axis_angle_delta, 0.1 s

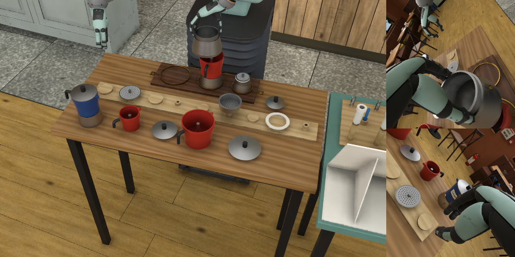R 457 -336 971, 0 0 -100, 97 25 0, 24, tips 13 21 104, 18 57 105, 4 58 105. L 376 -1 1023, 0 0 -100, -34 94 1, 71, tips 13 1 105, 18 -83 106, 3 -82 105. Base. Camera 1501 292 1788, -66 -20 -73, -28 96 -1

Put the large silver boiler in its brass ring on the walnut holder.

right position: 0.0 -0.1 0.0; gripper: 2.4; thumb: 0.0 0.0 0.0; index: 0.0 0.0 0.0; middle: 0.0 0.0 0.0
left position: 0.0 -5.3 0.0; rotation: -0.85 -0.52 -0.09 0.6; gripper: 5.6; thumb: 0.0 -1.9 0.1; index: -0.1 1.1 0.2; middle: 0.1 0.9 0.0
base: 0.0 0.0 0.0
